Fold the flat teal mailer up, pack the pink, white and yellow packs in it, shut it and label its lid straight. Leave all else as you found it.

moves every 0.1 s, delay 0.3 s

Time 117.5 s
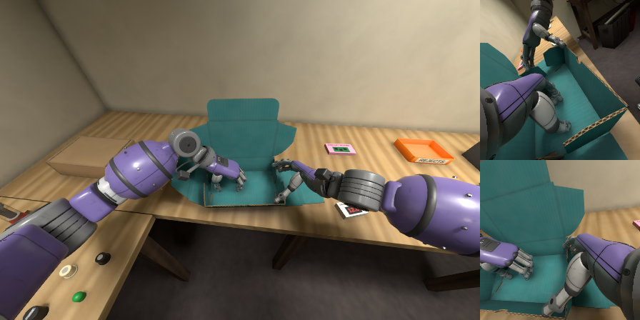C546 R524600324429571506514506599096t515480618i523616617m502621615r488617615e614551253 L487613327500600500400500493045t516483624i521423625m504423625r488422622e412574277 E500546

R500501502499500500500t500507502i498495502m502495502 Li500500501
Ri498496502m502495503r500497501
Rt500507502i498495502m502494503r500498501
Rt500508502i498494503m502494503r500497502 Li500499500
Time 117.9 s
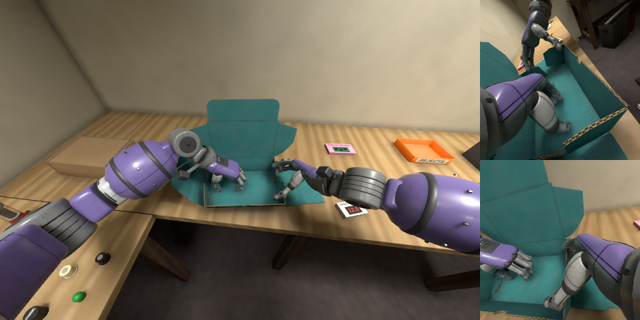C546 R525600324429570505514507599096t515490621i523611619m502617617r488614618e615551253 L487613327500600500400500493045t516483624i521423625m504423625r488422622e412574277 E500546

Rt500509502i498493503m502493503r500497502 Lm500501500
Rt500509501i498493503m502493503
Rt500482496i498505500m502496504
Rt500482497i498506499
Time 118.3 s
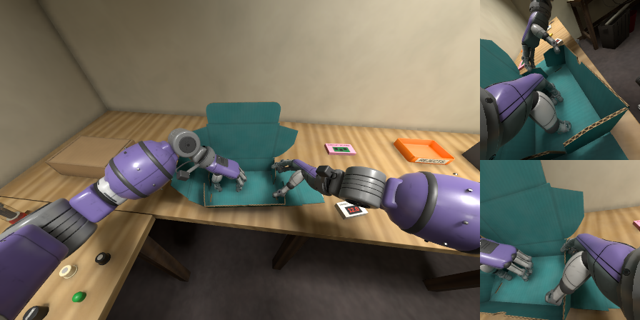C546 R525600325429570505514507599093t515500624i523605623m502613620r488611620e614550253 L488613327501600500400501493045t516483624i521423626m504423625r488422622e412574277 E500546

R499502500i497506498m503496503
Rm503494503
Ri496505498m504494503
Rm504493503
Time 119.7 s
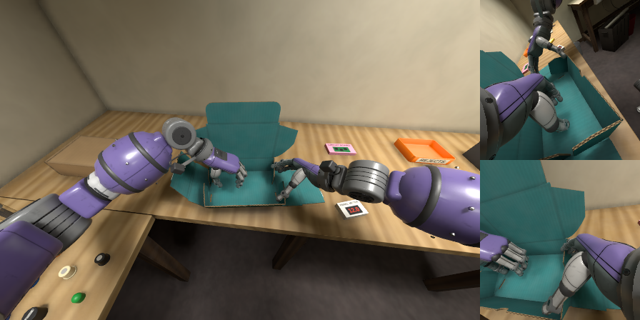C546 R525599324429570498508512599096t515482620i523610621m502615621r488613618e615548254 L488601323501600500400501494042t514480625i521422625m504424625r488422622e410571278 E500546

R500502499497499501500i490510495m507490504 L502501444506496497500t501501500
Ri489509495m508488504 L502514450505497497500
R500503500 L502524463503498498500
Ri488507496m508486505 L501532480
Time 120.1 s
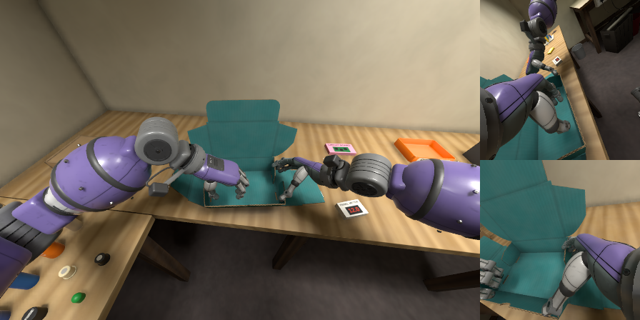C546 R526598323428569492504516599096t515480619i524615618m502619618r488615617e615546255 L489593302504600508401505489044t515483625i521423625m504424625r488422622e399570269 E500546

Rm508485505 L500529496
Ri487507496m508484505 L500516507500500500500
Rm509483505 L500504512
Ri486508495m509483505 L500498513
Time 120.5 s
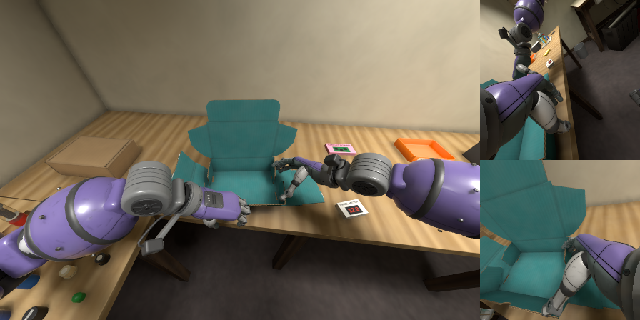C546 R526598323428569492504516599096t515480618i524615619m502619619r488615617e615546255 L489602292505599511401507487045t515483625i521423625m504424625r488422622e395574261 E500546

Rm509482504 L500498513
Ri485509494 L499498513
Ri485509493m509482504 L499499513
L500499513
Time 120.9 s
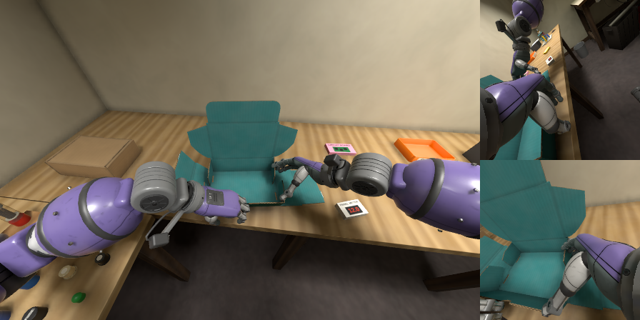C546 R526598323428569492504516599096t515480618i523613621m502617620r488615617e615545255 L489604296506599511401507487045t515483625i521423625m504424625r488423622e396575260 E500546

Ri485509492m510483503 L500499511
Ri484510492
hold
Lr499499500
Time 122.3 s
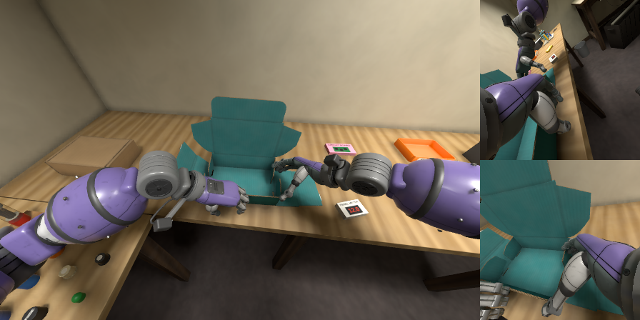C546 R526598323428569492504516599096t515480618i522613620m503614621r488615617e615546255 L489603301506599512401507487045t515483625i521423625m504424625r487422622e398574263 E500546

R496506498500505500500t500498499i480512489m513485502r500502499 L510502500500509500500
R495506497500507500500m513486502 L514502500499508500500
R495506497499507501500t500498499i479512489m513487502r500502499 L516501501
R495507498499506501500m511491502 L517500501
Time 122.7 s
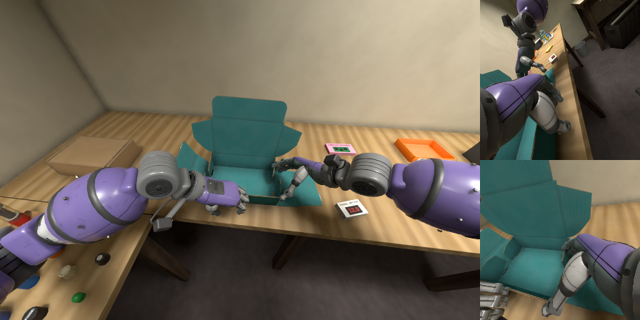C546 R526598323428569492504515599096t515480618i522614620m503614621r488615617e615546255 L489603301506599512401507489045t515483625i521423625m504424625r487422622e398574264 E500546

R497508499499506500500i480503494m508499500e497506502 L515500501r501500500
R498507499498505500500i482498498m507503499 L511499504
R500505499i483494501m506506499 L506499506
Ri485490503m505508498 L502499506
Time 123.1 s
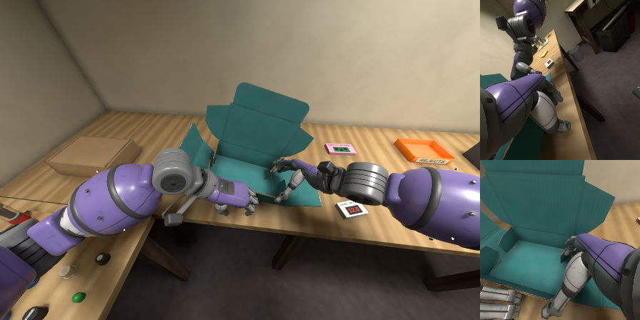C546 R524599323428569501512512599096t515478617i520626612m509603622r488617616e615549254 L495604301507599510400507496045t515483625i521423625m504424625r487422622e403576268 E500546

Ri487486505m504510497 L500500506
Ri488484507m503512497 L500500506
Ri489482508m502515496 L501500505
Ri491480509m501517495
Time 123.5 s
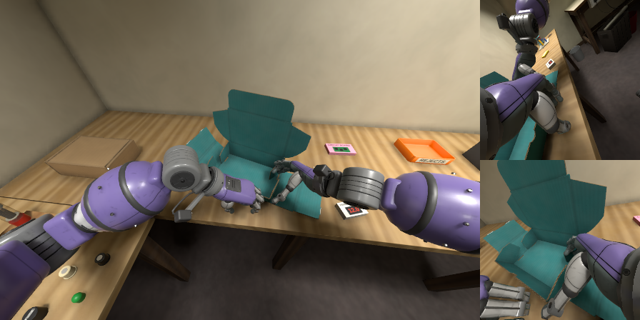C546 R523600323428570504516511598096t515478617i517630609m509605622r488617615e614550254 L498603303506599510400507496045t515483625i521423625m504424625r488422622e406576270 E500546

Ri492478509m501520494 L500500502
Ri493477510m502521493 Lr499500500
Ri494482506m501519493 L500500501
Ri494485505m501517494
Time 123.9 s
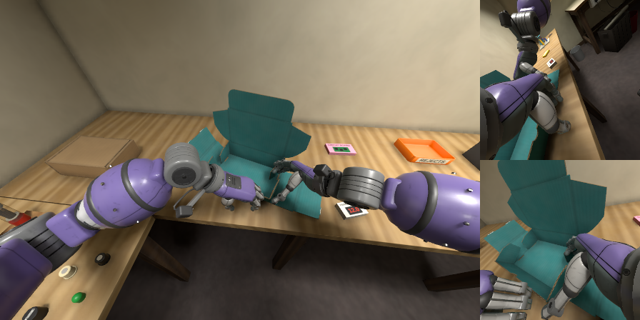C546 R523599323428569504516511598096t515477617i516627611m508605622r488617615e614550254 L499603305507599510400507496045t515483625i521423625m504424625r488422622e407576271 E500546

Rm501517494
R502503501i494487504m502517494 L498492499t500495500i500505500m500505500r500505500
R502501501i494489504m502517494 L494478498
R502493501i505506499m500501500 L490470499500497499500t500495500i500505500m500505500r500505500
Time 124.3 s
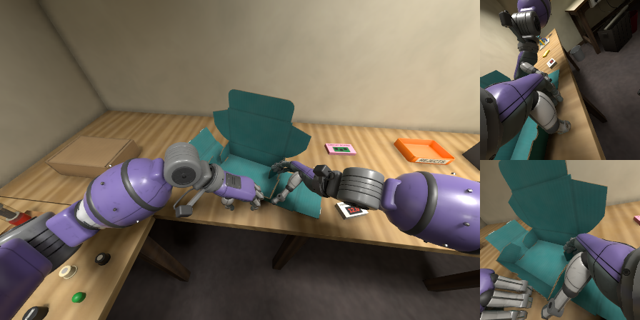C546 R523600322428569503516511598096t515478617i518614618m505614619r488617615e614550254 L498603305507599510400507496045t515483625i521423625m504424625r487422622e407576271 E500546

R504489499i508512496m497490504 L487472502500491498500t500499500i500501500m500501500r500504500
R508484499i507510496m497488505 L488481506500485497500t500491498i500505499m500502499
R510477500i504506498m498491503 L490492509501482496500t500498500i500502500m500502500
R515473503t500497499i502505498m499498500r500502498 L491500511501480496500t500494499i500504500m500502500
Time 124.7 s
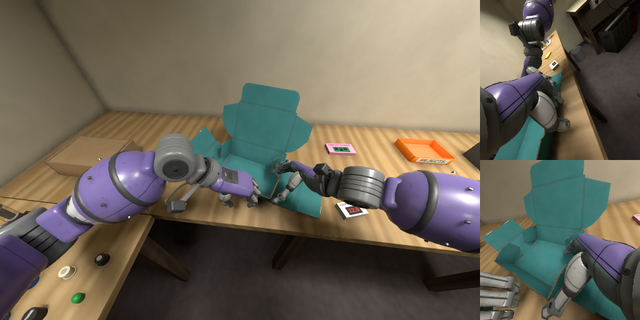C546 R523599322428569503517513598096t515478617i514606622m507630614r488617615e614549254 L496596304507599511400508494035t515478625i521428625m504428625r487427622e405573272 E500546

R520474508i500503498 L491503512500479496500t501486497i500508498m500505499
R524478512t500498499m500501499 L492502512500480496500t500502500i500499500m500500501
R526480515 L492502513501480495500m500499501
R527482516 L491502512501480495500t499509502
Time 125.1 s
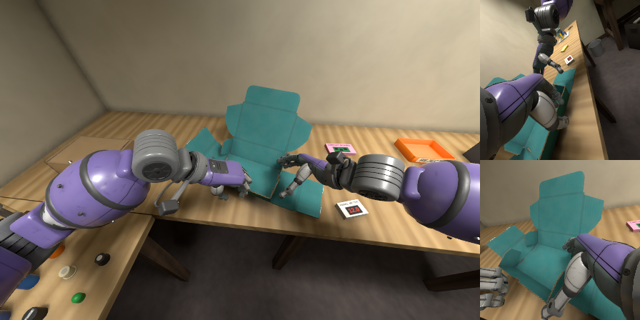C546 R528591323428570503517514598096t515477617i522617618m504618619r488618615e617544251 L492591308509599513405513471028t515474624i521432625m504431625r487430622e401573268 E500546

R525485515 L491502512501480496500
R519489511 L491502512501480496500
R509495505 L492502512501480496500
L492502512501480496500
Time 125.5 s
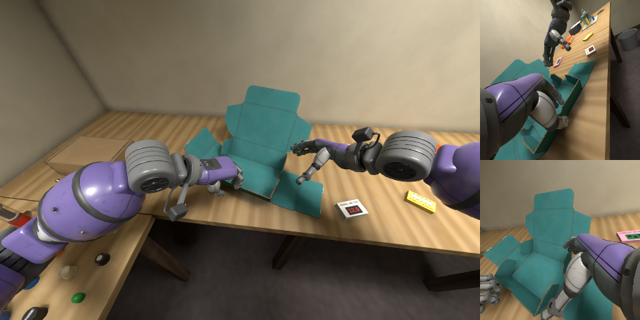C546 R539581329428570503517514598096t515475616i521619616m504619618r488619614e619537247 L488592314512598517421519442029t515475624i521431625m504431626r487430622e400577262 E500546

L492502512500480496500
L493502511500482496500
L494502510501484497500
L495502507501488498500
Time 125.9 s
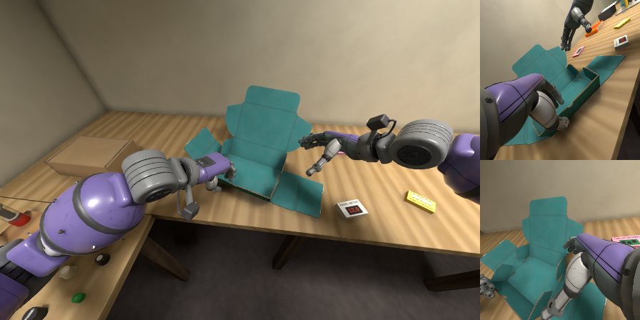C546 R543579331428570502516514598096t515475616i521619616m504619618r488619613e620537246 L485593318512597521439524425030t515476624i521431625m504431626r487430622e401580260 E500546

hold
hold
hold
hold
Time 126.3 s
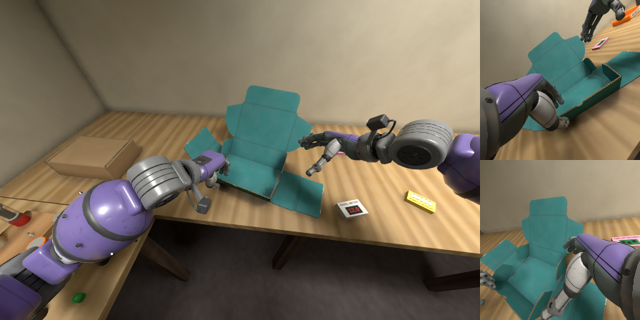C546 R543579331428570503517514598096t515475616i521619616m504619618r488619613e620537246 L482593322512596524458527413030t515476624i521431625m504431626r487430622e405585258 E500546

hold
R500499500
R500499499 L501499499
hold
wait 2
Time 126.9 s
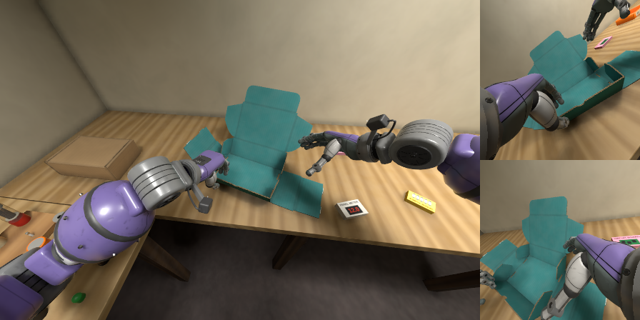C546 R543579331428569502517514598096t515475616i521619616m504619618r488619613e620537246 L482593322511596524459527413030t515476624i521431625m504431626r487430622e405585258 E500546

Le494493504
Le486482510
Le482475513
Le482472514
Le484471514
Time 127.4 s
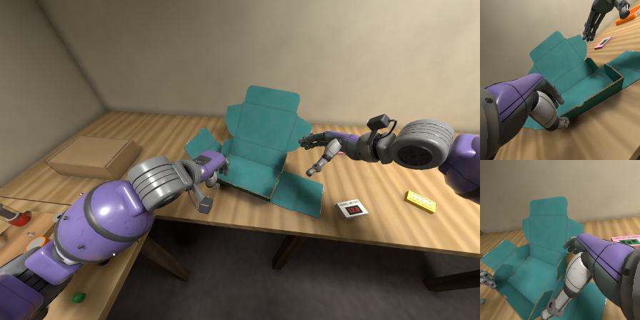C546 R543579331428569503517514598096t515475616i521619616m504619618r488619613e620537246 L482593322511596524459527413030t515476624i521431625m504431626r487430622e405584259 E500546

Le487475512
hold
hold
L500500500
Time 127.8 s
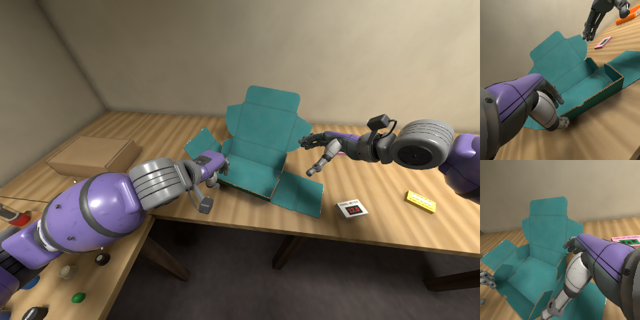C546 R543579331428570503517514598096t515475616i521619616m504619618r488619613e620537246 L482593322511596524459527413030t515476624i521431625m504431626r487430622e398573264 E500546

hold
hold
L504511504497499501500
L509522508494499503500t500498500i500502500m500501500r500502500
L510528511492499503500t500494499m500502499e516506512
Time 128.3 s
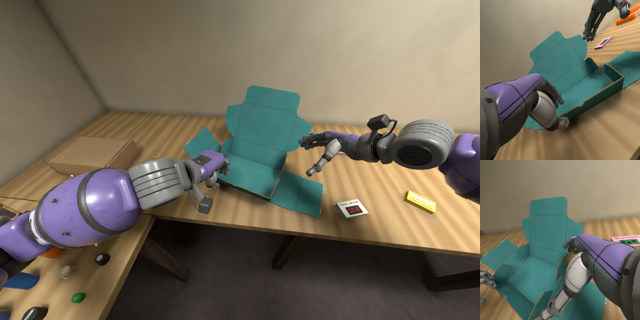C546 R543579331428570503517514598096t515475616i521619616m504619618r488619613e620537246 L482593322511596524459527413030t515476624i521431625m504431626r487430622e396570266 E500546

L508524511493500503500t500499500m500501500
L503515506496500502500
L501506502
hold
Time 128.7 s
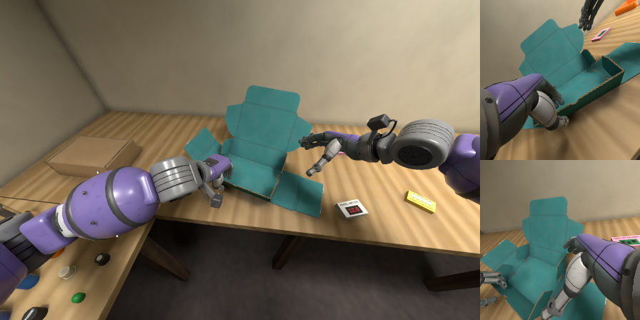C546 R543579331428570503517514598096t515475616i521619616m504619618r488619613e620537246 L485602325508598516459518410025t515472624i521433625m504432625r487432622e401572269 E500546

Lt500498500i500502500m500503500r500503500
R500500500 Lt500495500i500504500m500506500r500505500
Li500505500r500505500
Lt500495500i500505500m500506500r500505500
Lt500496500i500505500m500506500r500505500
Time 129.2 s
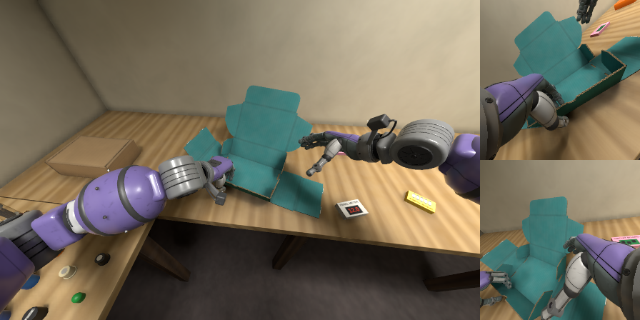C546 R543579331428570503517514598096t515475616i521619616m504619618r488619613e620537246 L486604326507599514459515410025t515474624i521433625m504433626r487433622e403573270 E500546

Lt500496500i500505500m500506500r500505500
Lt500496500i500505500m500506500r500505500
Lt500495500i500505500m500506499r500505500
Lt500495500i500505500m500505499r500505500
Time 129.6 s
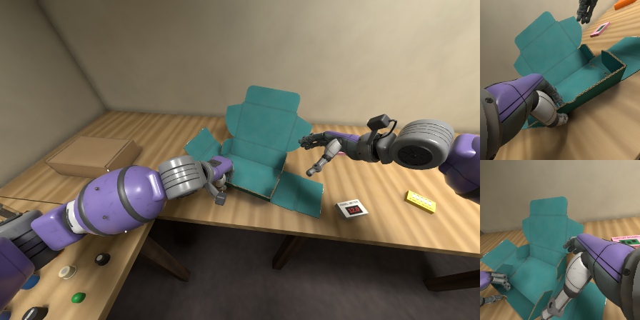C546 R543579331428570502517514598096t515475616i521619616m504619618r488619613e620537246 L486604326507599514459516410012t515467624i521439625m504441626r487440622e402573270 E500546

Lt500497500i500505500m500501499r500505500
Lt501493497i500503498m500503498r500506500
L500500500t501485494i499507496m500506497r500504500
Lt502478491i499510495m501507497r501504498
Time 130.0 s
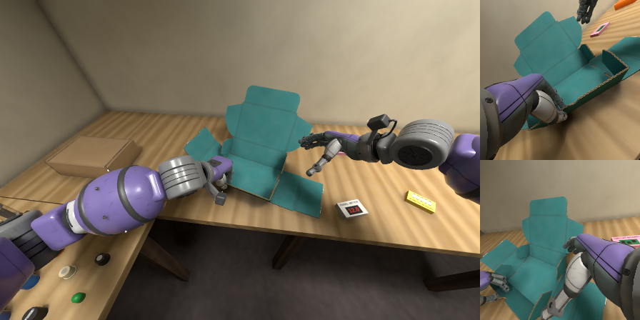C546 R543579331428570503517514598096t515475616i521619616m504619618r488619613e620537246 L486604326507599514459516410002t515463625i521446626m504446626r487446622e402573270 E500546

Li499509496r501505498
Lr501504498
hold
hold
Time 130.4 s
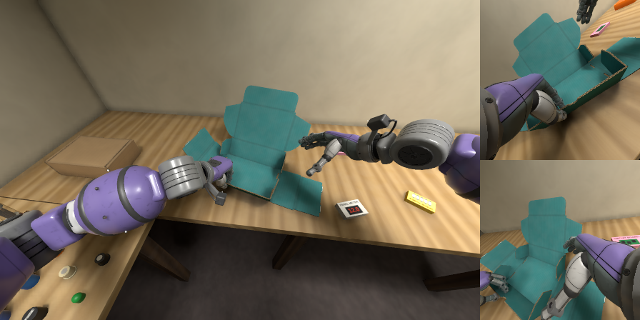C546 R543579331428570503517514598096t515475616i521619616m504619618r488619613e620537246 L486604326506599514459516410000t515462624i521448624m504448625r487449622e402573270 E500546

L503500493500495500500
L505500485500490500500
L507500481500488500500
L507500481499487500500
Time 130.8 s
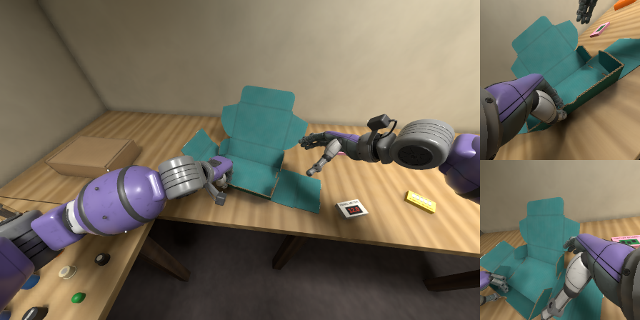C546 R543579331428570503517514598096t515475616i521619616m504619618r488619613e620537246 L486604326506599514459516410000t515461624i520448624m505448625r487450622e402573270 E500546

L507500482500487500500
L507500482500487500500
L508500483500487500500
L508500483499487500500
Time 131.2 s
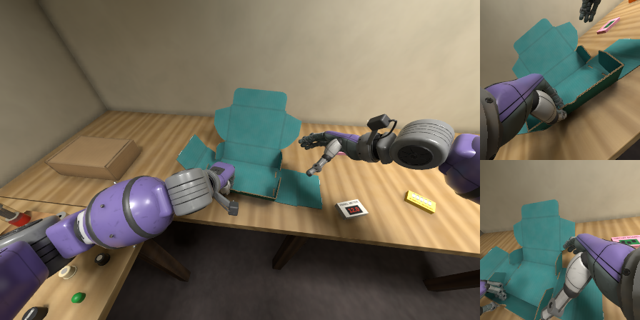C546 R543579331428570503517514598096t515475616i521619616m504619618r488619613e620537246 L488604320504599515473516405000t515461624i520448624m505448625r487450622e407578270 E500546

L508500484499488500500
L507500485500489500500e522509503
L505500491500493500500
L502500497
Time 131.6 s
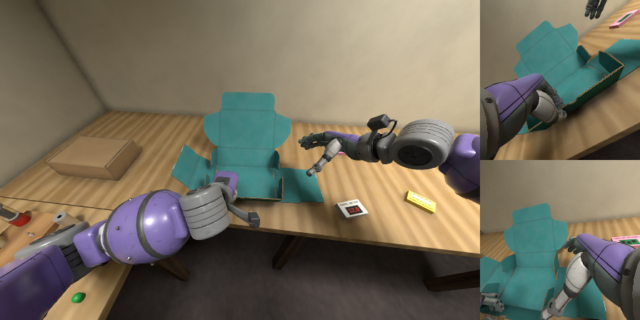C546 R543579331428570503517514598096t515475616i521619616m504619618r488619613e620537246 L491604312501599516493516402000t515461624i520448624m505448625r487450622e418585270 E500546

hold
hold
R497502502t500494496i500505496m500505496r500505496 Lt500490497i500504499m500503499r500502499
R494503505501499500500 L500498500t500501500i500501500m500501500r500501500
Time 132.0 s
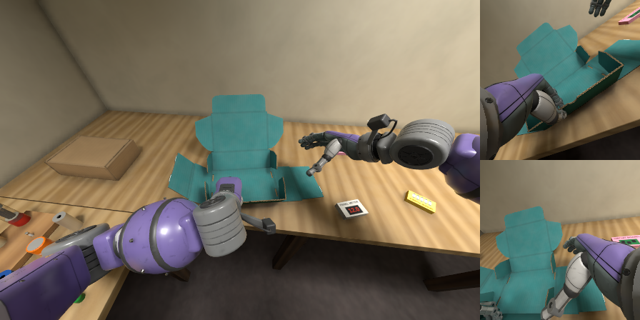C546 R543579331428570502517514598096t515475616i521619616m504619618r488619613e620537246 L493604308500599516501516401000t516461624i520448624m505448625r487450622e422586270 E500546

R491505507501498500500r500504497 L500489498i500499500m500499500r500499500
R490505507500498500500 L500479497t500501500i500498500m500498500r500498500
R491504506500498500500 L500477497t500501500i500497500m500497500r500497500
R493503506 L503480497t500502500i500497500m500497500r500497500e500474527
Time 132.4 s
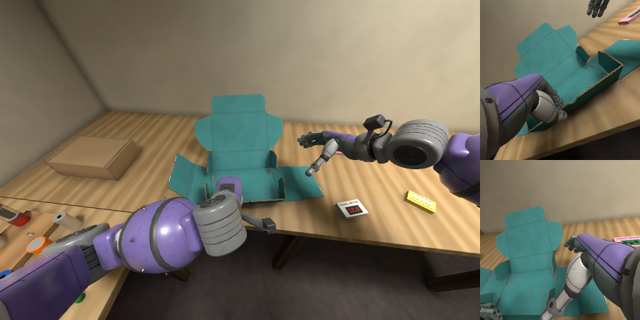C546 R541580332428569502516513598096t515470612i521623613m504623614r488624610e619537247 L493603308500599516501516401001t516463625i520447625m505448625r487450622e422586270 E500546

R493503505500499500500 L502482497t500508500i500492500m500490500r501492499e491447544
R493504505500499500500 L498483499t500513500i500486500m500485500r501486500e488439544
R490506507501498500500e495502512 L496489502499504501500t500517500i500482501m500485500r500483500e487458524
R487506510501497500500 L498493505498510501500m500487500e484476507
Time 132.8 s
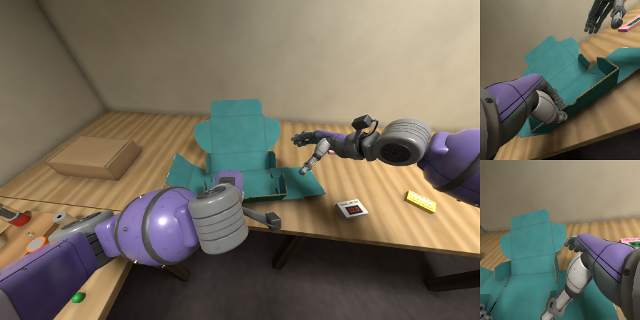C546 R538581334428569501513513598096t515469612i521623612m504624614r488625610e617540252 L494595307501599516500516401006t515465625i520443625m505444625r487446622e424583276 E500546

R485506511501497500500 L498495508498515501500i501493500r500489500
R485507511500497499500 L498494511498518501500m499496500r500493500
R486507510500497499500 L498494512498520501500
R488506510501497500500 L498494513499520501500i500499500
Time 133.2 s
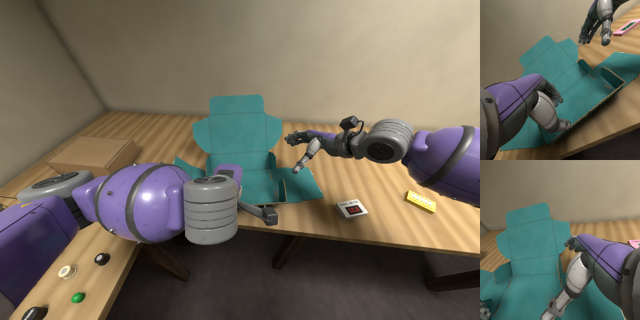C546 R533584338428569499510512599096t515469612i521624612m504624614r488625610e615540256 L493590308501599515492515401042t515482625i520425626m505426625r487429621e419565287 E500546

R491508507 L498495512499520501500
R494510504 L498494512499520501500
R497510502500500500500 L498494512498520501500
R500509501 L497494513498520501500
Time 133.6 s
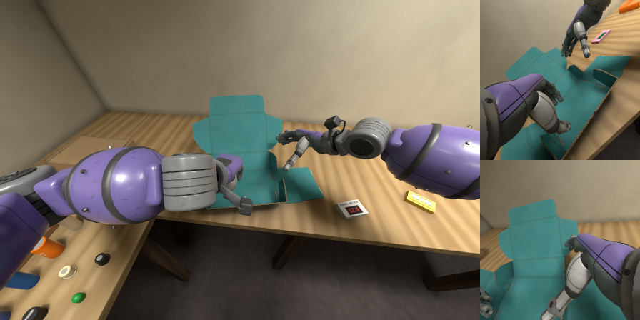C546 R528586342428570496506511599096t515469612i521624612m504624614r488625610e612543262 L492588313502599512465512407045t515484624i521423625m504423625r488423621e409559285 E500546

R501506500 L497496512498520501500
L498497511499520501500
L498500510499520501500
L497503509498519501500
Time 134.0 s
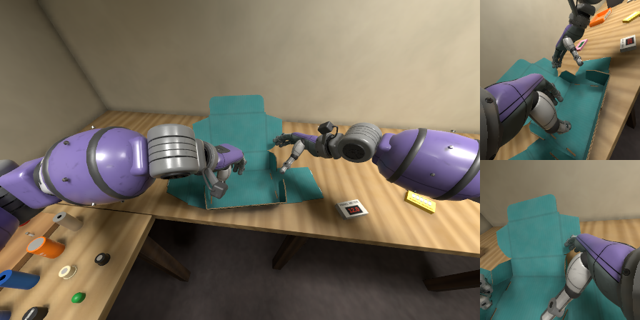C546 R527590342428570496506511599096t515469612i521624612m504624614r488625610e610545264 L491586318503600509440509421045t515484624i521423625m504423625r488423621e402553282 E500546

L497504508498519501500
L497504508499520501500
L497504509499520501500
L497504509498520501500
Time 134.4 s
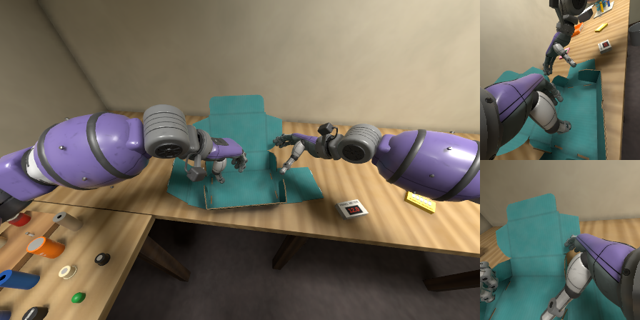C546 R527591342428570496506511599096t515469612i521624612m504624614r488625610e610545264 L490586321504600505420506440045t515484624i521423625m504423625r488423621e399550281 E500546

L498504508498520501500
L498505508499520502500
L497515507499518502500
L498526506499515501500
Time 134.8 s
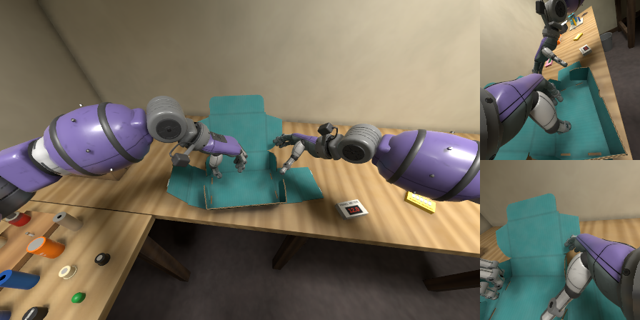C546 R527591342428570496506511599096t515469612i521624612m504624614r488625610e610545264 L489588325504600502407504464045t515484624i521423625m504423625r488423621e399548282 E500546

L498540504499510501500
L499546502
L500544500
L500534499
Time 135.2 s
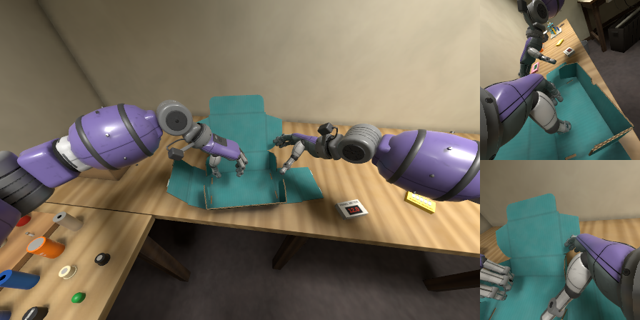C546 R527591342428570496506511599096t515469612i521624612m504624614r488625610e610545264 L488598328502600500401502488045t515484624i521423625m504423625r488423621e404553284 E500546

L500523500e501507498
L500515500
L500511500
L499513499t499499500
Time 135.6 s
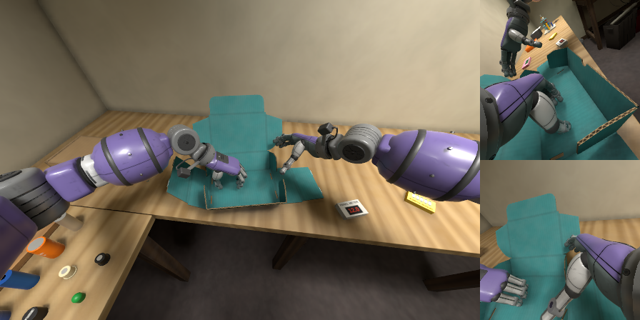C546 R527590342428570496506511599096t515469612i521624612m504624614r488625610e610545264 L488611328501600500401501489045t515484624i521423625m504423625r488423621e405558283 E500546

L499514499t498498500
hold
hold
Lt498497500
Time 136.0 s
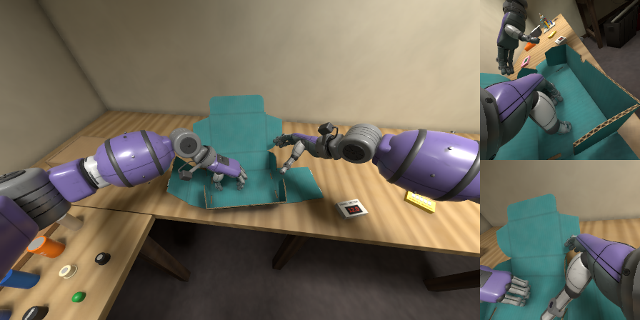C546 R527590342428570496506511599096t515469612i521624612m504624614r488625610e610545264 L488613328501600500401501489046t516485624i521423625m504424625r488423621e406559283 E500546

Lt497496500
Lm501499500
R500500502
R500500503 Lt497495501
Lm500499501
Lt498495500i500501500m499500500
Lt499492499i500504500m499502500
Lt499490499i500506500m500503500
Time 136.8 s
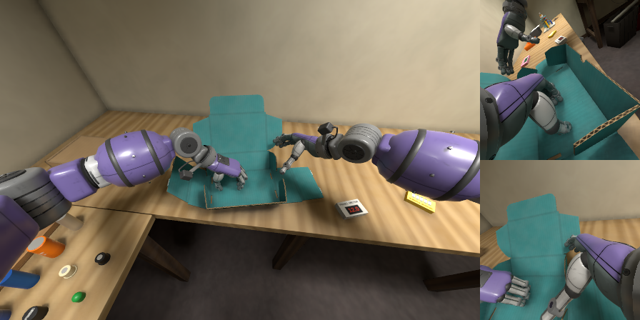C546 R527590343428570496506511599096t515469612i521624612m504624614r488625610e610546265 L488613328500600500401500489047t516485624i521423625m505423625r488423621e406559284 E500546

R498503500t500496496i500505496m500506495r500506496 Li500505500
R496508497501500500500t500494494i500506495r500506495 Lt499491499
R494512493 Lt499493500i500503500m500499500
R494514491501499500500 Lt499494500i500502500
R495513491 Lt499495500
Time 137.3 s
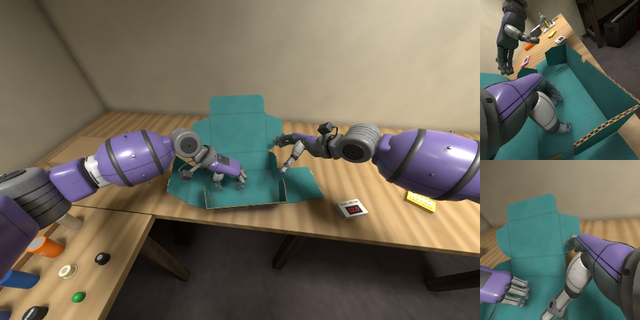C546 R527590342428570496506511599096t515468611i521625611m504626612r488626609e610546265 L489613328501600500401501489045t516485624i521424626m504425625r488423621e406559284 E500546

R495513492 Lt499496500m500499500
R496510493 Li500501500
R496507495
R497505495
